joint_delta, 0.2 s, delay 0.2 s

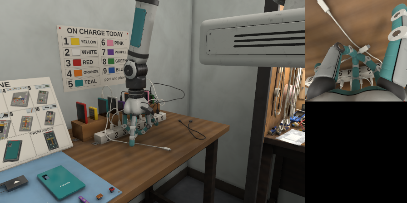R joints -5 57 108 0 15 -13, 521 39 45, 0 0 -100, 95 31 0, 0, tips 0 -9 135, 106 -35 135, 5 5 135, -6 5 136, -109 -35 133. Torso joints 851. Base. Camera -31 560 354, 65 -72 -23, -74 -67 -1

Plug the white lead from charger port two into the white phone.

R500471515500515500500t500507494i498501502m495495495r506495495l504501503 B500500500
